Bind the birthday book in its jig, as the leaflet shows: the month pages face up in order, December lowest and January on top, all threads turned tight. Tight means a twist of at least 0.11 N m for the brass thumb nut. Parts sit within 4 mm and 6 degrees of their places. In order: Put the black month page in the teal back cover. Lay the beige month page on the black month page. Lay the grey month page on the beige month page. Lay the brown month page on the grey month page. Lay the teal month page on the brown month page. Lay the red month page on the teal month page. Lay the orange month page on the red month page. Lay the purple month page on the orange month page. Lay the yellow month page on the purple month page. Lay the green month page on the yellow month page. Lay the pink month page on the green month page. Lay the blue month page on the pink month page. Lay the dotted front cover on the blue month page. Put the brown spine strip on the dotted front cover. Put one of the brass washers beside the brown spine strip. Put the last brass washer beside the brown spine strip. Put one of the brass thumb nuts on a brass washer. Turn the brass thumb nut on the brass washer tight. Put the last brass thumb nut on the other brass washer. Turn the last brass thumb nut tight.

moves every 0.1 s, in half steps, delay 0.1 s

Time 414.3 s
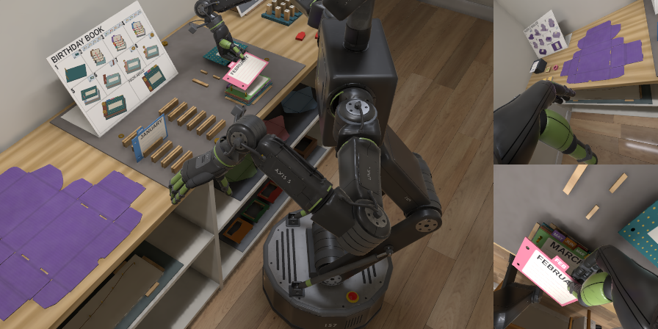C547 R495775638580517443488599512000t516543623i519554625m505552625r488551621l472550609e528711659 L471725439500600500600500497096t515512623i521394624m504394625r487393622l472396602e554709400

R504500501
R502498499
hold
R501502498
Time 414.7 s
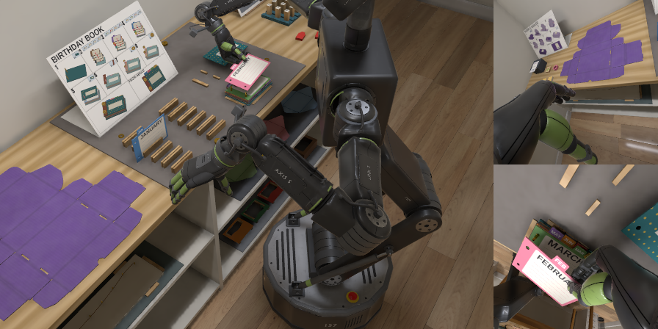C547 R496776638580515442490599511000t516543623i519554625m505552625r488551621l472550609e528711658 L472725439500600500600500497096t515512623i521394624m504394625r487393622l472396602e554709400

R502512499500498500500
R503518497
R503518497498498499500t502528485i500478489m500491495
R503512497
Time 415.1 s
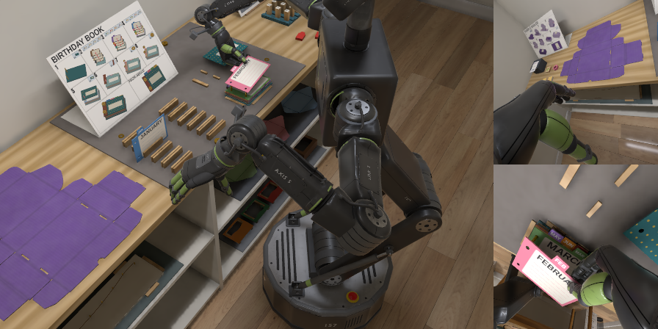C547 R496779638581514443490599511000t516543623i519554625m504552625r488551621l472550609e527713658 L472726439500600500600500497096t515512623i521394624m504394625r487393622l472396602e554709400

hold
hold
hold
hold
hold
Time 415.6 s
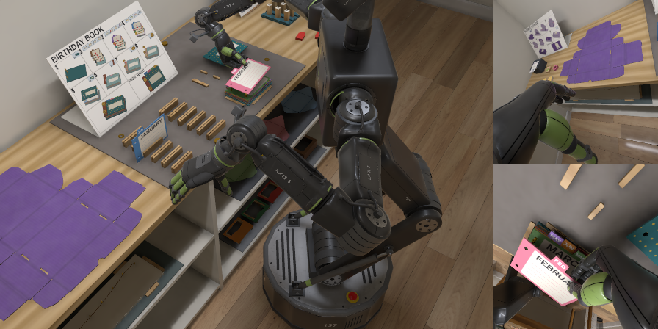C547 R496780637581514443490599510000t516543623i521554625m503552625r488551621l472550609e526713658 L472726439500600500600500497096t515512623i521394624m504394625r487393622l472396602e554709400

R502498499
hold
R502498499
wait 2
R502500501503500497500
R501502502506502495500
R501504502
R502506501502500499500
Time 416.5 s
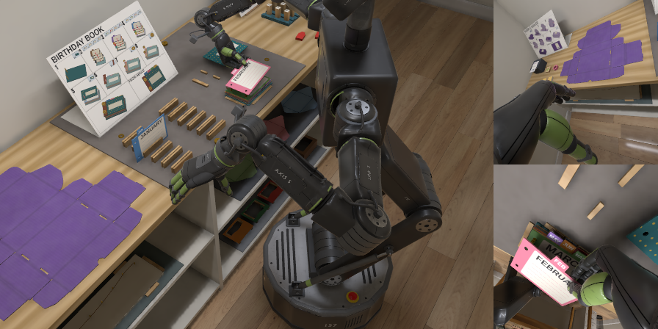C547 R496780637581514443492599513000t516543623i521554625m503552625r488551621l472550609e526714657 L472726439500600500600500497096t515512623i521394624m504394625r487393622l472396602e554709400

R502506499
R504504499503500497500
R504502501508500494500
R504500501510500493500
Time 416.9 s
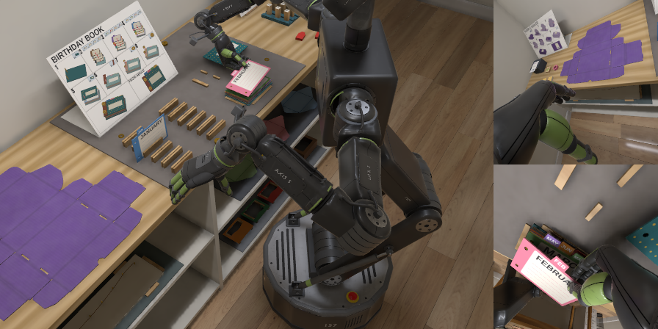C547 R496782637581513443494599515000t516543623i521554625m503552625r488551621l472550609e525714656 L472726439500600500600500497096t515512623i521394624m504394625r487393622l472396602e554709400

R502498499510500493500
R503498497510498493500t501528486
R502500499507498496500
hold
